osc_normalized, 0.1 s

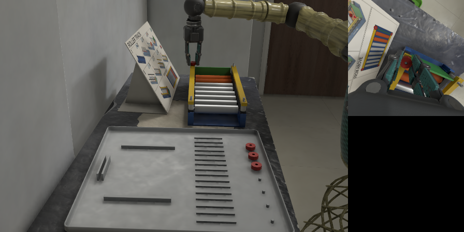R 616 -631 875, 0 0 -100, -100 -8 1, 26. Base. Camera 720 989 1335, -1 -91 -41, -100 1 1

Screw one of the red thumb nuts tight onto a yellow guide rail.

[0.000, 0.000, 0.000, -0.001, 0.002, -0.212, 1.00, 0.000, 0.000, 0.000]
